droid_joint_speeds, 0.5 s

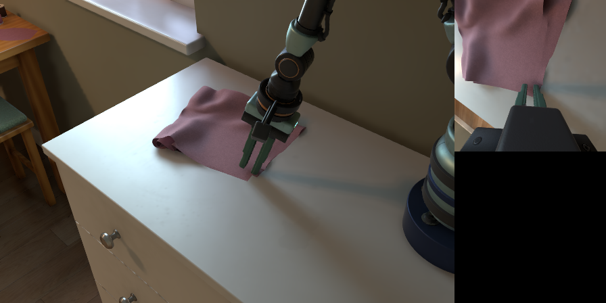R joints 27 24 139 -2 90, 315 -161 968, 29 -15 -95, -85 43 -32, 12. Camera 334 549 1573, 2 -78 -63, -100 1 -5

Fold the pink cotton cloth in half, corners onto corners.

[-0.05, -0.01, 0.01, -0.02, 0.02, 0.84]
